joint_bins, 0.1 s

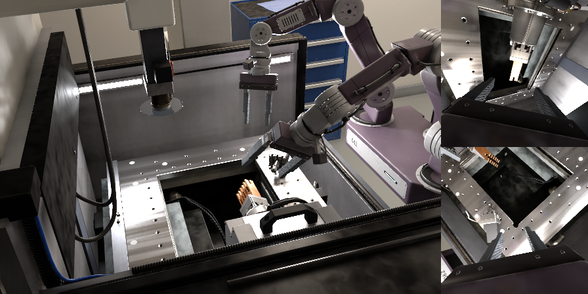R joints 12 18 93 21 64 100, 462 -185 1066, 17 29 -94, 87 -50 0, 54. L joints 4 17 98 42 45 53, 536 101 1091, 45 -43 -78, 86 0 50, 100. Torso joints 642. Camera 843 990 1728, -19 -83 -52, -97 25 -6

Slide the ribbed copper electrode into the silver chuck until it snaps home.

128 128 128 128 128 128 126 128 119 130 124 133 134 255 128
